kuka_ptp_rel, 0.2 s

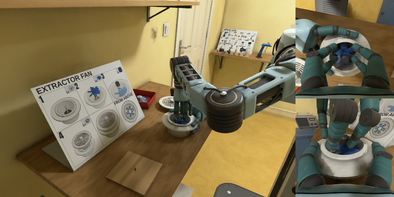R joints 8 1 -52 87 -111 17 -153, 404 223 43, 39 92 -11, 92 -39 1, 112, tips 20 -68 130, 19 71 129, -19 70 130, -19 -70 129. L joints 56 57 -60 113 -97 103 149, 391 235 82, -19 -2 -98, -13 99 0, 35, tips 19 26 131, 19 -25 131, -19 -25 131, -19 25 131. Torso joints 725. Base. Camera 162 936 520, 45 -77 -45, -85 -52 2

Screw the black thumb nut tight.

L: GRIP(32.1)
L: SET_thumb({thumb_x 0.0, thumb_y -2.3, thumb_z 0.0})
L: SET_index({index_x 0.0, index_y 2.5, index_z 0.1})
L: SET_middle({middle_x 0.0, middle_y 4.8, middle_z 0.3})
L: SET_ring({ring_x 0.0, ring_y -4.8, ring_z 0.3})
